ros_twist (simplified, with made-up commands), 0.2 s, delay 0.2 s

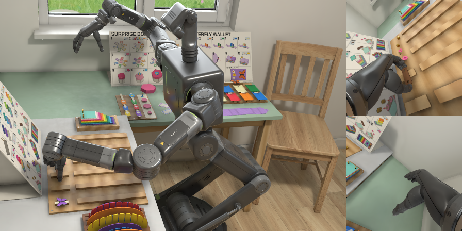R 368 -429 255, 0 0 -100, 100 0 0, 96, tips 15 -12 123, 21 106 124, 4 106 125, -13 107 122, -28 104 102. L 578 152 19, 0 -1 -100, 6 100 -1, 53, tips 15 -12 125, 23 -80 126, 6 -80 125, -10 -40 62, -21 -39 56. Base. Camera 711 1493 1060, -33 -80 -50, -94 33 10

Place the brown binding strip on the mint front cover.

right_twist: {linear: {x: 0.000, y: 0.000, z: 0.000}, angular: {x: 0.00, y: 0.00, z: 0.00}}
right_gripper: {position: 0.096}
right_thumb: {thumb_x: 0.000, thumb_y: 0.000, thumb_z: 0.000}
right_index: {index_x: 0.000, index_y: 0.000, index_z: 0.000}
right_middle: {middle_x: 0.000, middle_y: 0.000, middle_z: 0.000}
right_ring: {ring_x: 0.000, ring_y: 0.000, ring_z: 0.000}
right_little: {little_x: 0.000, little_y: 0.000, little_z: 0.000}
left_twist: {linear: {x: 0.000, y: -0.004, z: 0.027}, angular: {x: 0.00, y: 0.00, z: 0.00}}
left_gripper: {position: 0.038}
left_thumb: {thumb_x: 0.000, thumb_y: 0.000, thumb_z: 0.000}
left_index: {index_x: 0.000, index_y: 0.000, index_z: 0.000}
left_middle: {middle_x: 0.000, middle_y: 0.000, middle_z: 0.000}
left_ring: {ring_x: 0.000, ring_y: 0.000, ring_z: 0.000}
left_little: {little_x: -0.001, little_y: 0.000, little_z: -0.006}
cmd_vel: {linear: {x: 0.000, y: 0.000}, angular: {z: 0.00}}
